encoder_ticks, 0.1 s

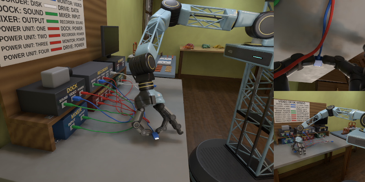R joints 20 81 61 91 -57 46 -136, 700 331 28, -15 38 -91, -98 -16 9, 14, tips 0 -22 157, 30 108 170, 0 16 160, -30 95 176. Torso joints 584. Camera 847 884 421, -12 -93 -35, -99 12 2
2270,2975,2742,3081,1396,2574,502,14,0,-22,157,30,108,170,0,16,160,-30,95,176,584

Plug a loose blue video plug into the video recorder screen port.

2277,2965,2755,3090,1398,2585,509,0,0,-11,151,30,100,175,0,0,151,-30,89,178,582
